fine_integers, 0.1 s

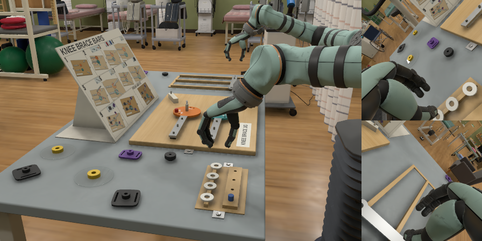R 581 -392 120, 0 0 -100, 100 0 0, 34, tips 12 16 104, 18 62 105, 3 63 105. L 554 401 104, 0 -1 -100, -100 0 0, 24, tips 12 -21 104, 20 -58 105, 5 -58 105. Base. Camera 482 1092 432, 21 -90 -37, -98 -22 -1
58079,-39156,12044,-22242,-22132,8,3390,1248,1615,10449,1772,6227,10508,310,6303,10537,55393,40060,10421,22209,-22161,109,2378,1226,-2133,10404,2026,-5767,10540,508,-5775,10492,0,0,0

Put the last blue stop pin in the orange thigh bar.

58081,-39166,12039,-22247,-22130,18,3418,1225,1644,10449,1769,6232,10505,312,6309,10533,53167,44509,10070,22216,-22130,15,2389,1240,-2116,10405,2024,-5772,10539,506,-5780,10488,-12,7,-4
